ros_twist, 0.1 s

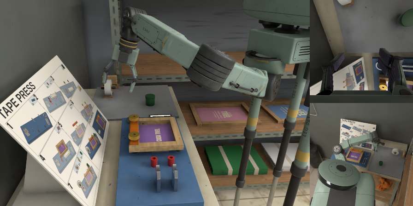R 697 -217 984, 27 -9 -96, -88 39 -28, 92. Base. Camera 864 661 1311, -31 -86 -42, -94 34 0

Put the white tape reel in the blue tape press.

twist: {linear: {x: 0.002, y: -0.087, z: 0.007}, angular: {x: -0.20, y: 0.05, z: 0.72}}
gripper: {position: 0.092}
cmd_vel: {linear: {x: 0.000, y: 0.000}, angular: {z: 0.00}}
